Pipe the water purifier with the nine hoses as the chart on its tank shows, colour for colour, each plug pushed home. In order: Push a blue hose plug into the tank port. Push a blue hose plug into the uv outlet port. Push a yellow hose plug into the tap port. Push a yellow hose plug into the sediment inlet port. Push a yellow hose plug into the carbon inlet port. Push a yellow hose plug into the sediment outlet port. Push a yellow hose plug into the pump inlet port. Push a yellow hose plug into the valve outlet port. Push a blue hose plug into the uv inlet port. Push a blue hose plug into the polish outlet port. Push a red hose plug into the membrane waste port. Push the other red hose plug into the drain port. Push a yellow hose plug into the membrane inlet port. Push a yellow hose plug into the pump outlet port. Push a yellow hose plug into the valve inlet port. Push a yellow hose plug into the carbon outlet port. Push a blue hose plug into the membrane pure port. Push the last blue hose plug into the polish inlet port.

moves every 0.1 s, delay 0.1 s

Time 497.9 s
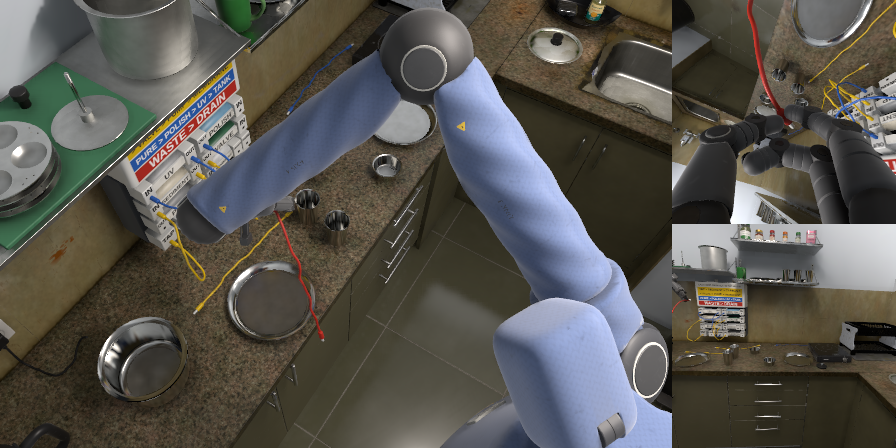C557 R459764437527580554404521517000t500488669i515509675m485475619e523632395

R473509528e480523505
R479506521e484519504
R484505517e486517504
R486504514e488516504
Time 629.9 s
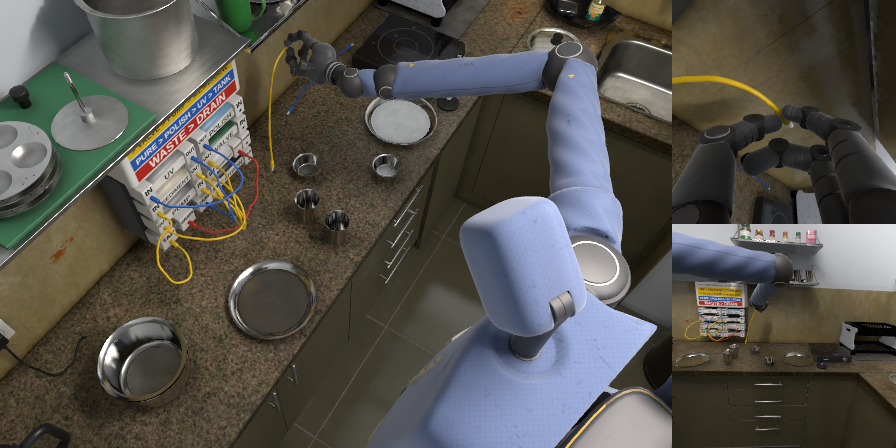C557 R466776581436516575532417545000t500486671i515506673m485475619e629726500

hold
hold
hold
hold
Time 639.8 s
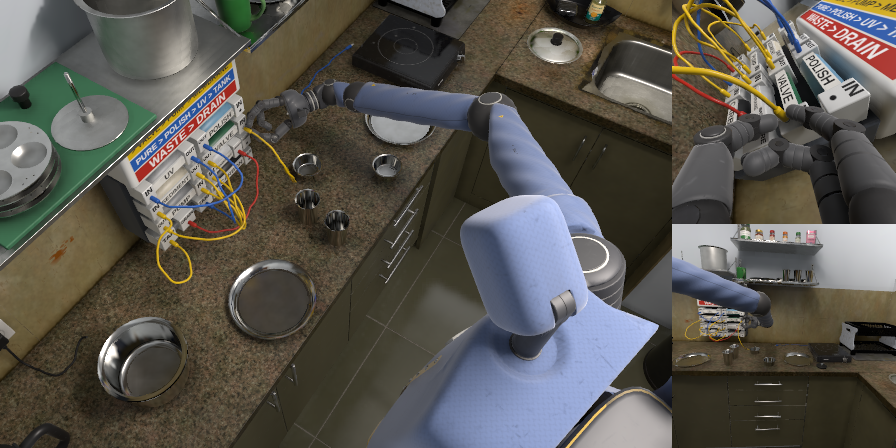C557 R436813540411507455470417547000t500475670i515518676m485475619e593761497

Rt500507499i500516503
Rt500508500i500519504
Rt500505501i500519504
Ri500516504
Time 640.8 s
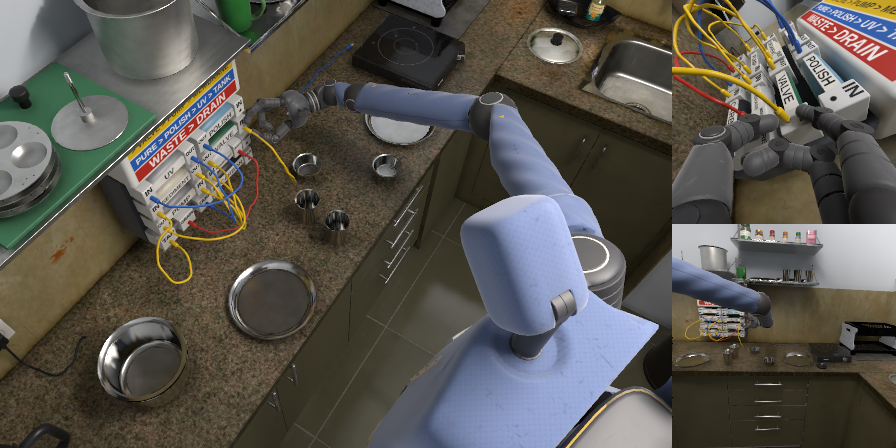C557 R437813540411506455470416546000t500481671i515524679m485475619e594761497

R500499494501505503500i500511502e509506499
R503500490503509506500i500511501
R506500487504513509500i500507499
R508501487503512510500i500499497
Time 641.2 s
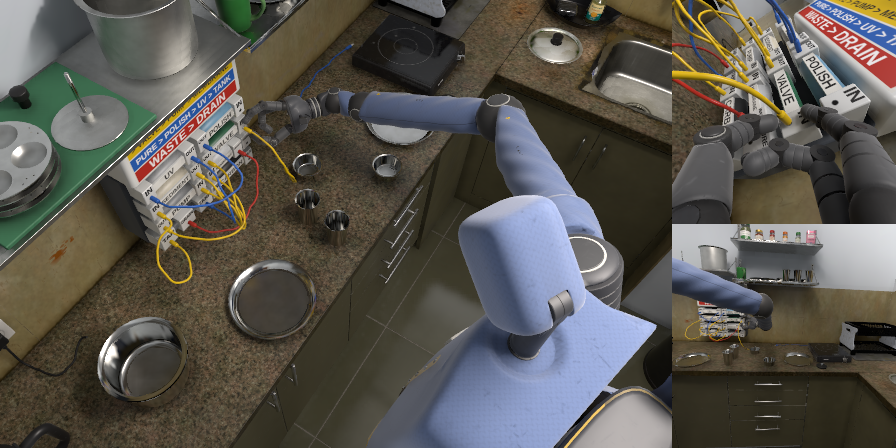C557 R437814537406501466483413546000t500481671i515534680m485475619e603765497

R507500489502509509500t500501499i500493498
R504500493502506506500i500493499
Rt500501499i500494500
R500499498
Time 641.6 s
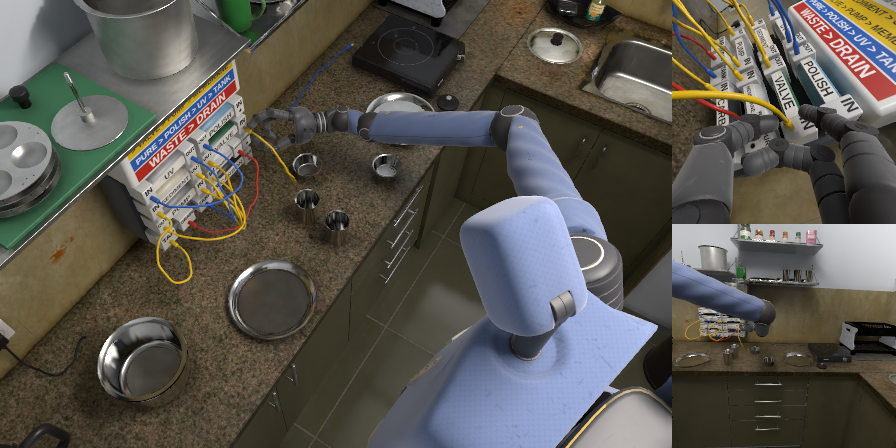C557 R439814535404493475495411544000t500482670i515526678m485475619e609770495

hold
hold
Rt500515498i500482496
Ri500480493
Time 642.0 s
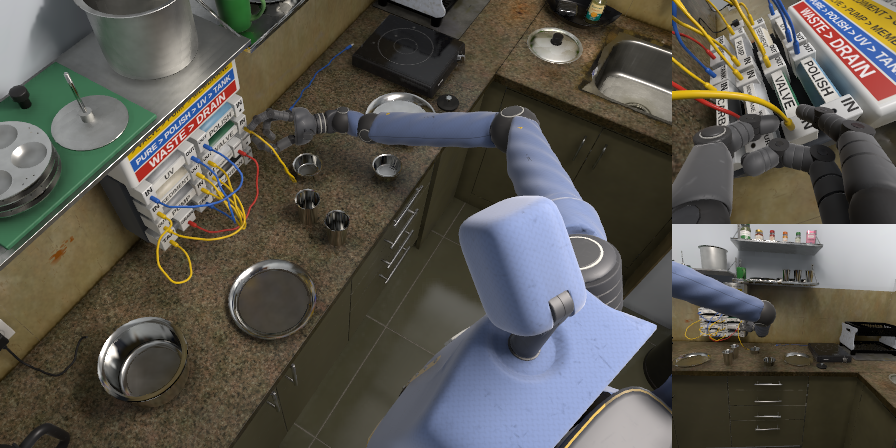C557 R439814535404493475495411545000t500486669i515521677m485475619e609770494

Ri500480493
Rt500505500i500486494
hold
Rt500504499
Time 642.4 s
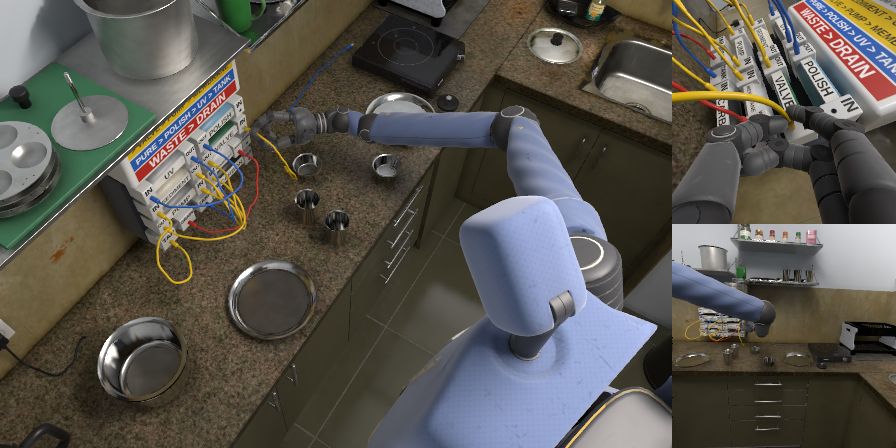C557 R440814535404493475495411545000t500493670i515511675m485475619e610770494

hold
Ri500487494
hold
hold
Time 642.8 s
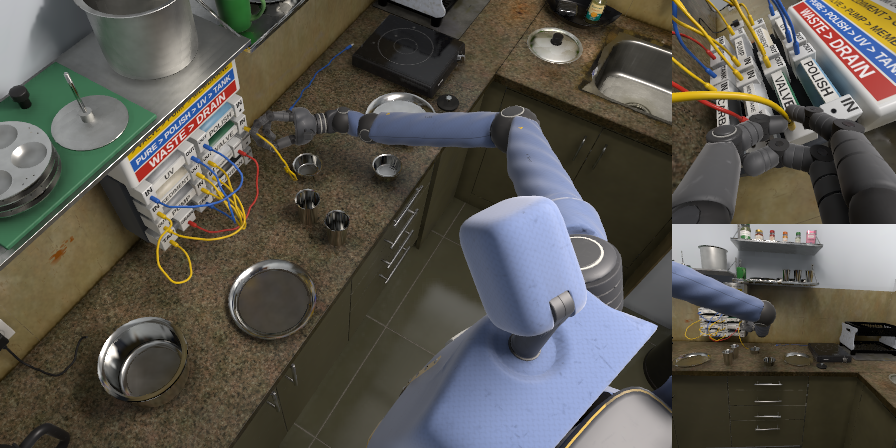C557 R440814535404493474495411545000t500493670i515511675m485475619e609770494

R494498502
R489499505
R487499506t500508495
R485498506t500511493i500481490
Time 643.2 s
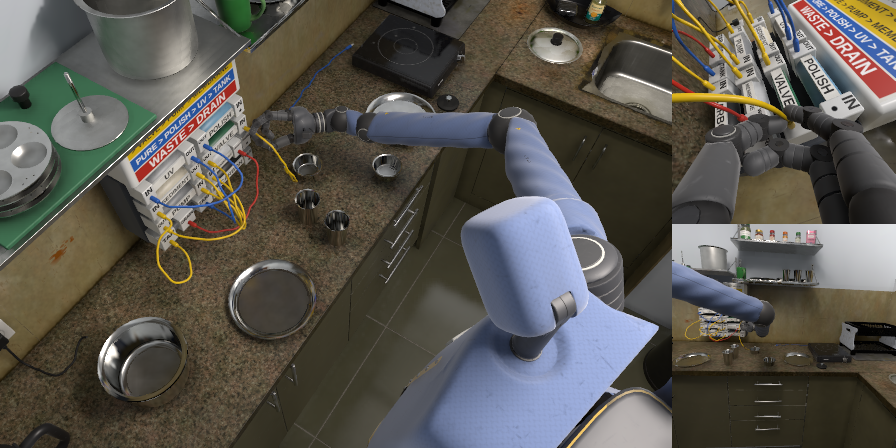C557 R438814536404493474495411544000t500492669i515508673m485475619e606771494

R485498505t500514492i500480489
R486498506t500518490i500480489
Rt500523487i500481489
R488498506t500526485i500481490
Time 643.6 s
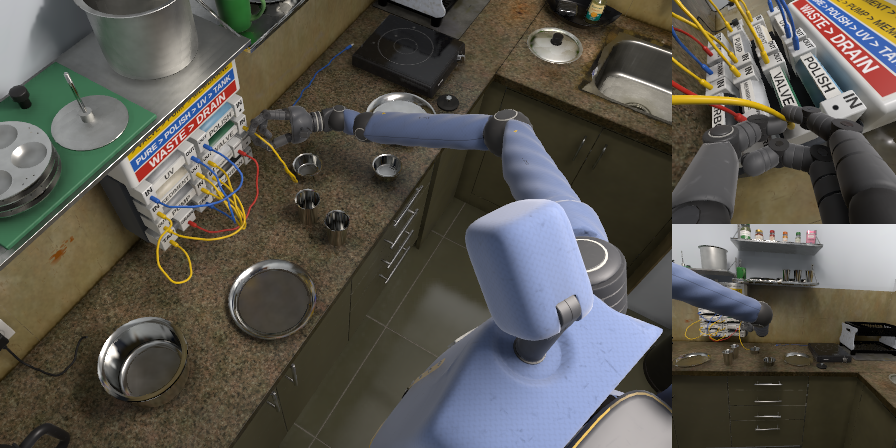C557 R437814536404493474495411544000t500493667i515506671m485475619e604772494

R494498503
R501497500e505496502
R503496499
R504494498t500502501i500488497
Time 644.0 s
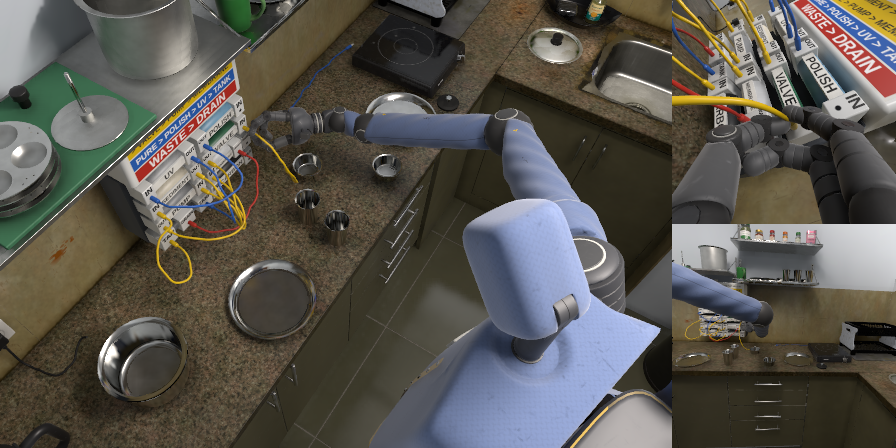C557 R437815535404493474495411544000t500498666i515507671m485475619e606771495

Rt500503499i500486496
Rt500505497i500485496
R501496498t500508494i500483492
Rt500509493i500487493
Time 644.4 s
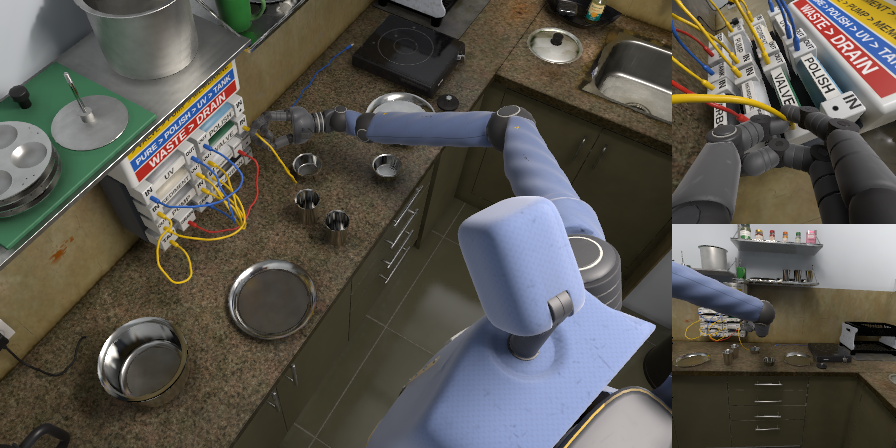C557 R438814536404493475495411544000t500494668i515504673m485475619e607770495

Rt500504495i500500502
Rt500496498i500517504
Rt500492498
Rt500492498i500517503
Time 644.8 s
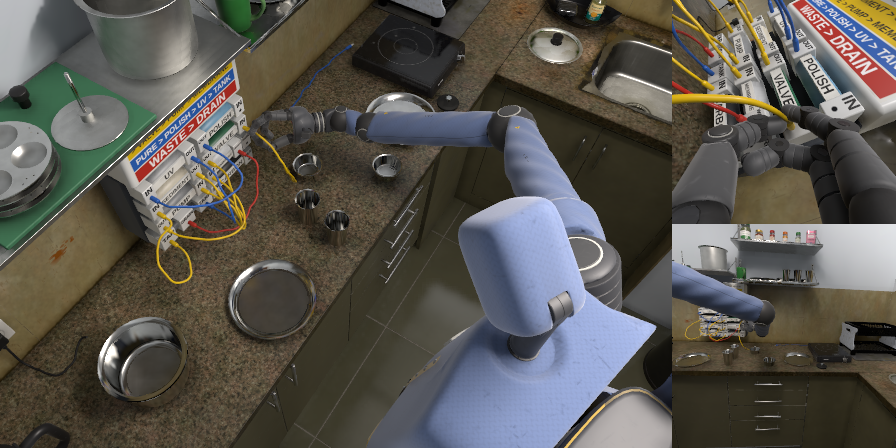C557 R438814536404493475495411544000t500490667i515513676m485475619e608770495

Rt500499501i500515502
Rt500503502
Rt500504503
hold
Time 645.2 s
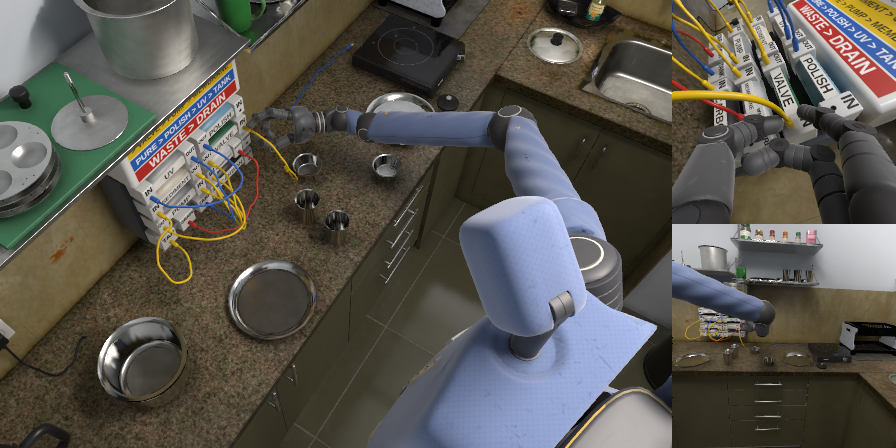C557 R438814536404493475495411544000t500489668i515527678m485475619e608770495

hold
hold
R504499500
R509500502
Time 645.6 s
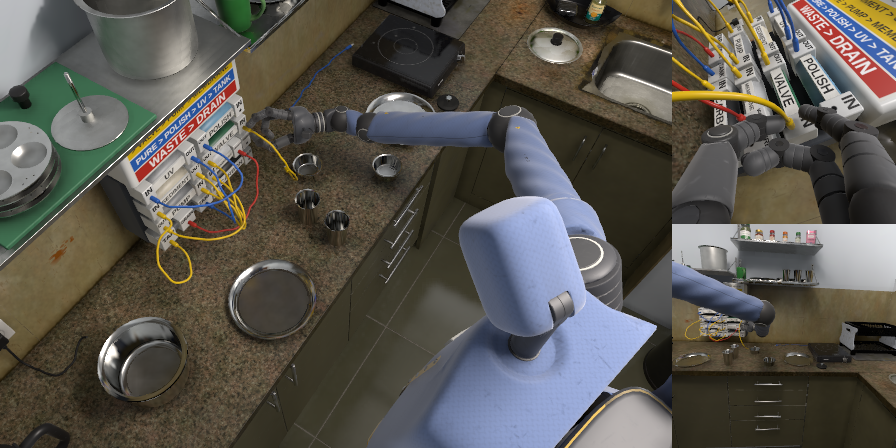C557 R439814536404493475495411545000t500490669i515528678m485475619e608770495

R519499505
R528497506
R539500507
R545505506
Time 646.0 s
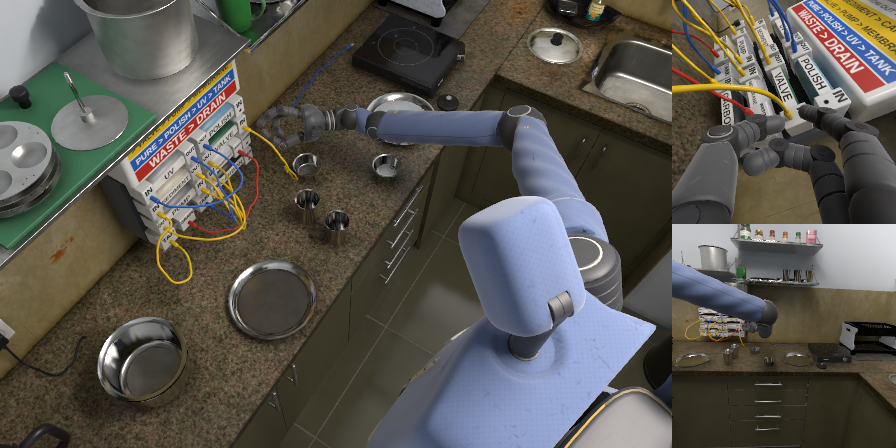C557 R450815539403493475495411545000t500490669i515528678m485475619e617769494

R549509506500499499500e528499496
R546512506500499496500
R530514505501498488500e518482502
R513518500502496479500e507472507
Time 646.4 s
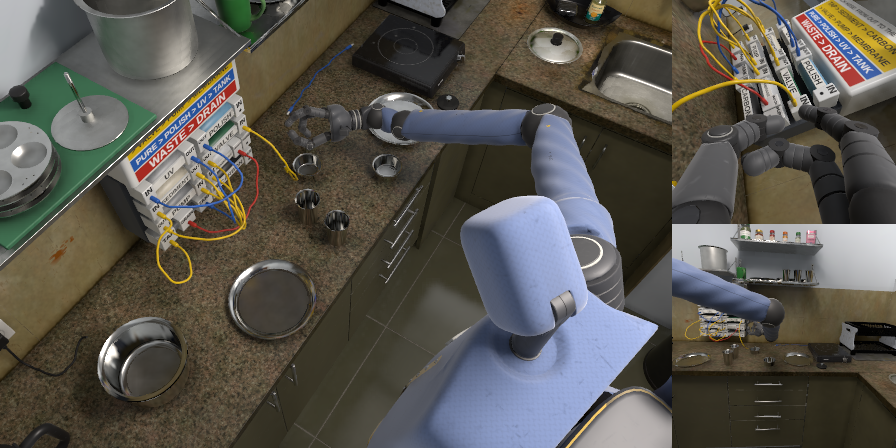C557 R468821542403501474487411544000t500490669i515528678m485475619e630765494

R501519497502495474500e493467511
R499520498502496472500e484467512
R497519497502495472500
R497518497502495472500
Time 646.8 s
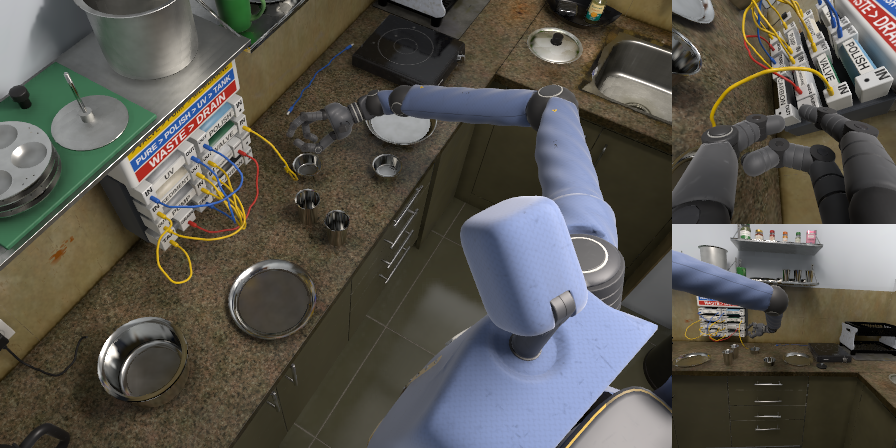C557 R468831541412536468453422541000t500490669i515528678m485475619e625751498

R495518497503495472500
R494519497503496471500
R493518496502496471500
R493519497502496471500
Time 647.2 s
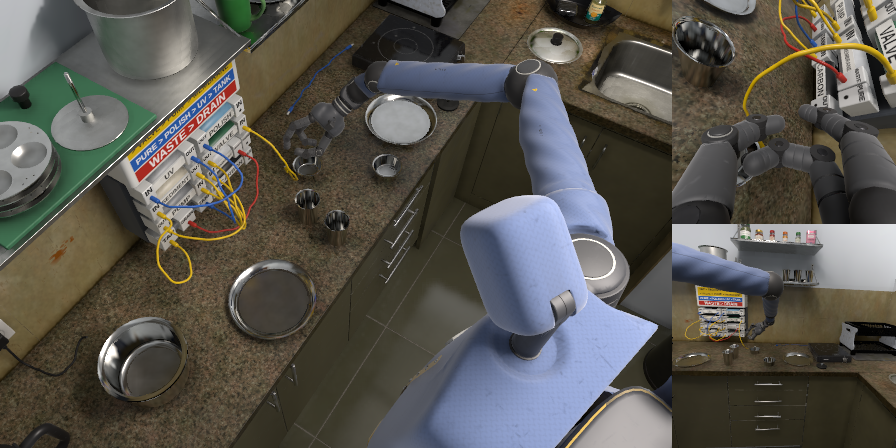C557 R467841540434566465425445536000t500490669i515528678m485475619e606736502

R492518497502495473500
R491517497502496474500
R492515497502497476500e414491488
R492513496502497478500e415499481
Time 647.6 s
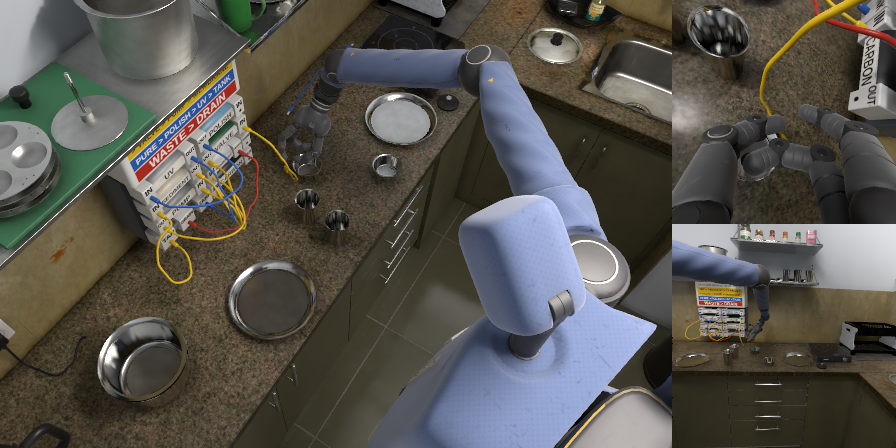C557 R465850539463585463409474531000t500490669i515528678m485475619e575728500

R494511497502497482500
R494508497502497486500
R496506497501498490500
R497504497501499493500
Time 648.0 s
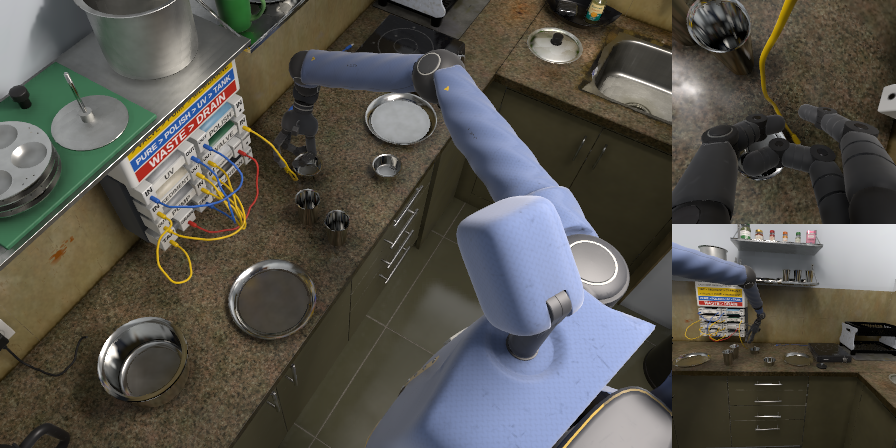C557 R463854539482591463404493528000t500490669i515528678m485475619e552728494

hold
hold
R500499498
hold
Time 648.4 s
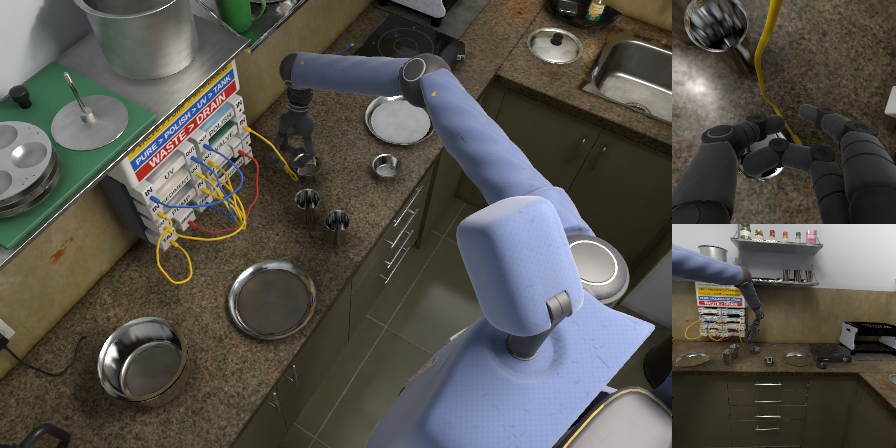C557 R463855539485592463404495527000t500490669i515528678m485475619e548728493

Rt500493500i500508500
Rt500491500
hold
hold
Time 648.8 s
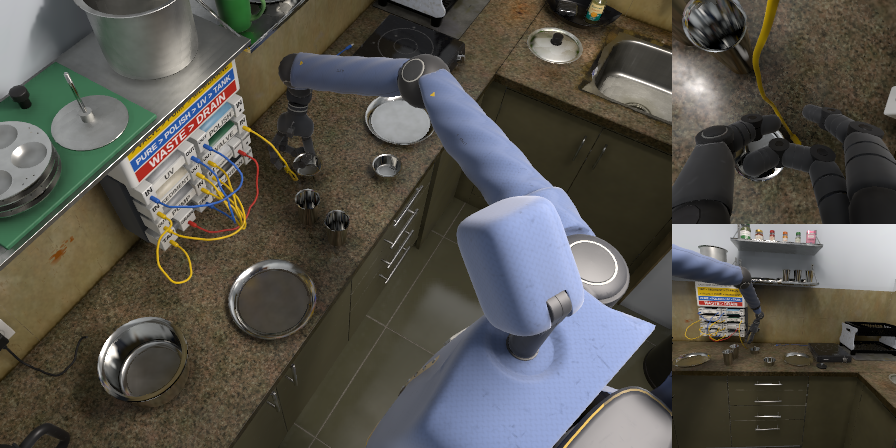C557 R462855539486592463404496527000t500482669i515535678m485475619e548728492

hold
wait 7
R502498497
hold
hold
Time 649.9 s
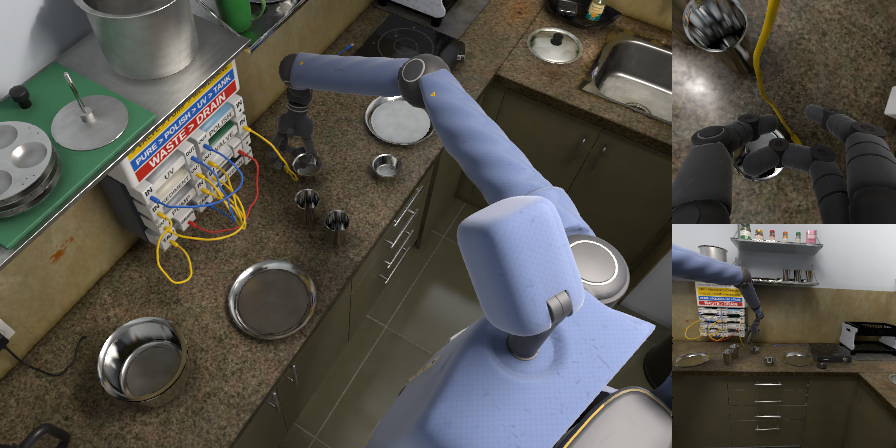C557 R463855539485592463404496527002t500481669i515536678m485475619e549728493

hold
R501501496
R502503493
R504507489
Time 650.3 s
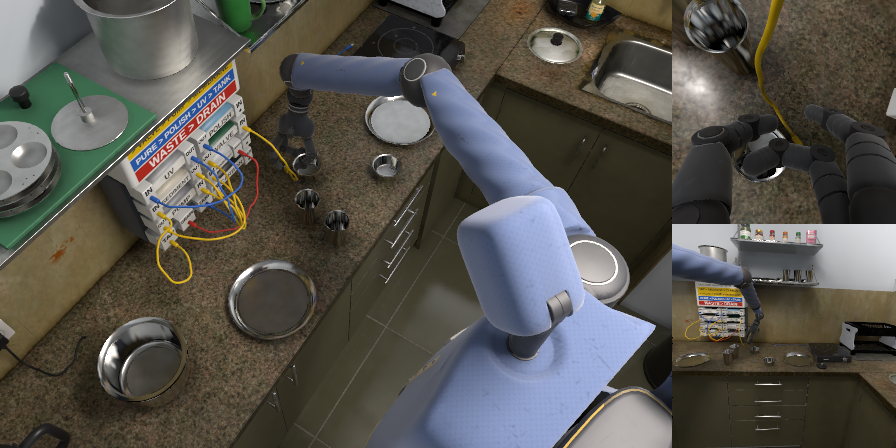C557 R463856538485592463404496527002t500481669i515536678m485475619e549729493

R505510485
R506513482
R506513482
R504512484
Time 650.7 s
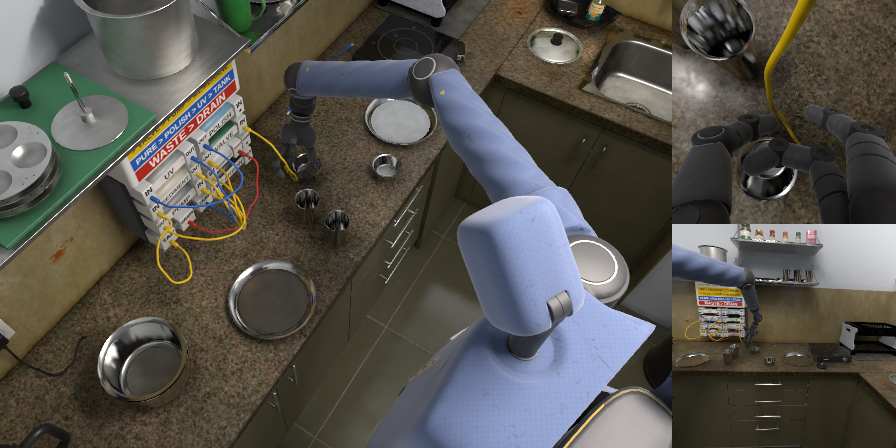C557 R465862532486592463404496527002t500481669i515536678m485475619e555731495

R504509487
R503506490
R502503493
R501500496
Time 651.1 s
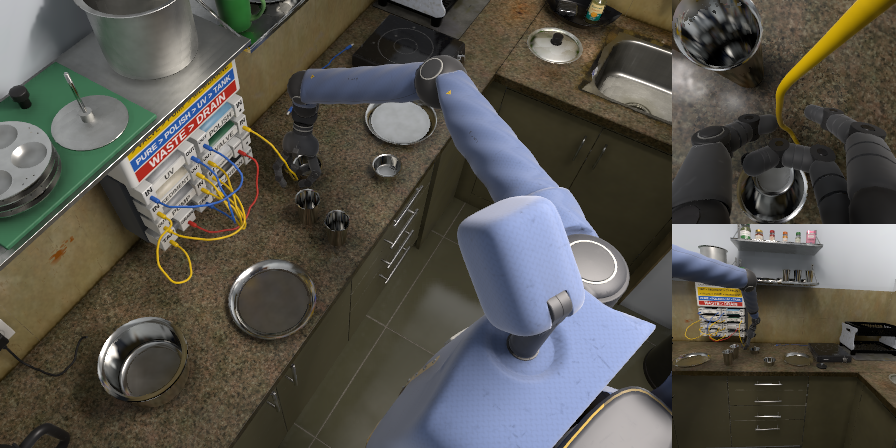C557 R466865528485592464404496527002t500481669i515536678m485475619e558732496

hold
hold
Rt500512499i500488500
Rt500517498i500481497
Ri500480495
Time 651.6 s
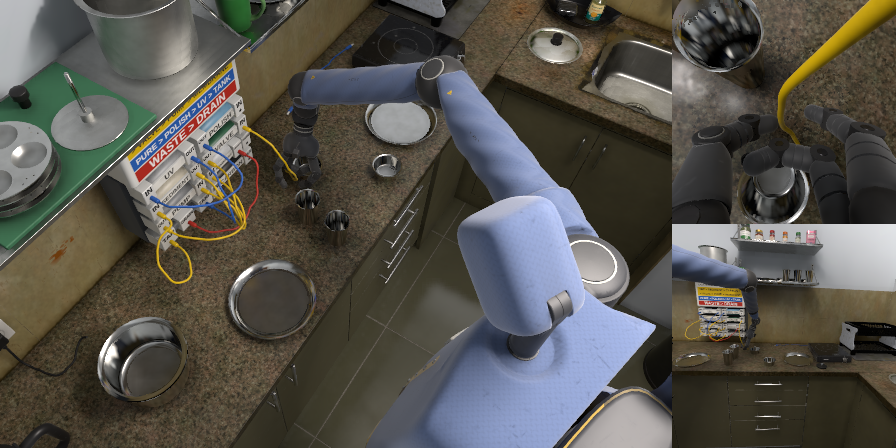C557 R466865528485592463404496527000t500487669i515530678m485475619e559732496

Rt500507499i500480494
Rt500502500i500482495
Ri500484495
hold
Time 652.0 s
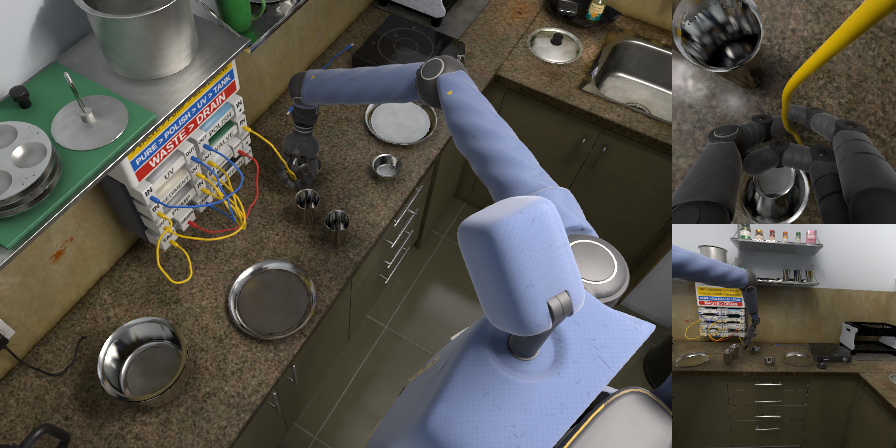C557 R466865528485592463404496527000t500496668i515508672m485475619e559732496

hold
hold
hold
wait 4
R500495499
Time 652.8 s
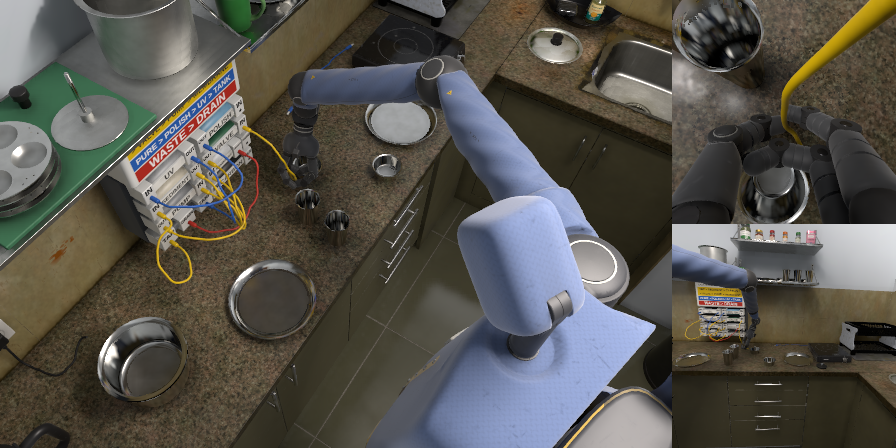C557 R466865528485592463404496527000t500495669i515506672m485475619e559732496

R499490499
R498482501
R496477504
R490475512e476490492
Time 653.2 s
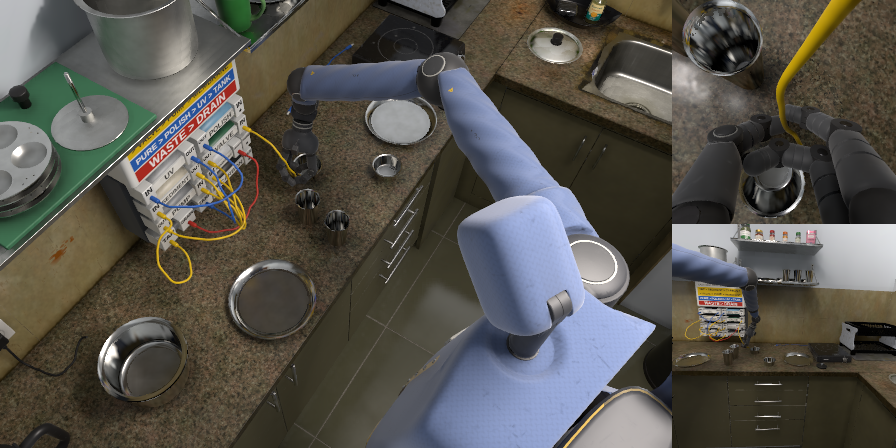C557 R465859529485592463404495527000t500495669i515506672m485475619e559729496

R485478518e463496487
R481488521
R483502519
R487511514
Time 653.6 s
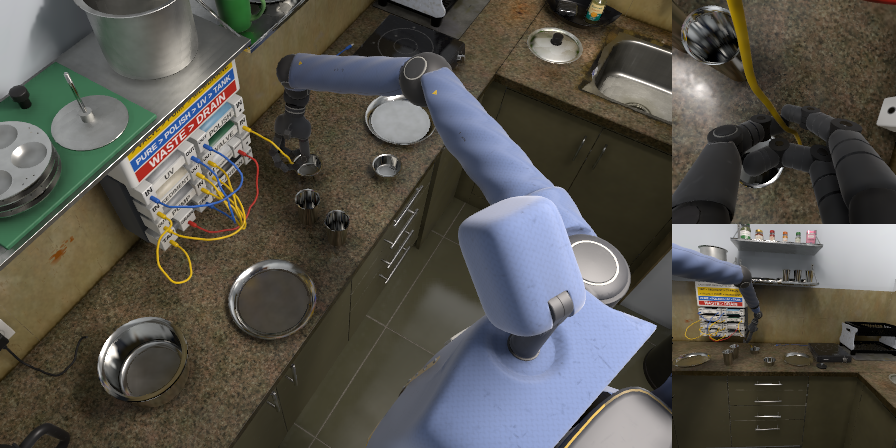C557 R459855538485592463404496527000t500495669i515506672m485475619e544730491

R492512508
R497509503
R500506500
hold
